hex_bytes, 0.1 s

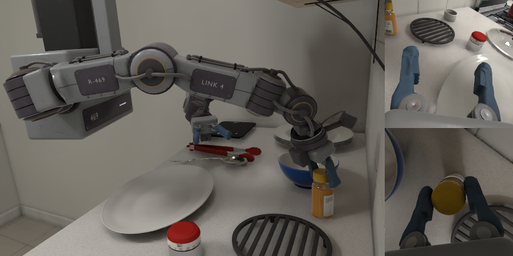R 258 288 590, 39 91 15, 35 0 -94, 37. L 34 239 768, 20 17 -96, -98 0 -21, 72. Base. Camera 382, -2 26 96, 100 8 0

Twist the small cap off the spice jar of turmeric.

82B8007A38008008009EA800800800800800800000800800800
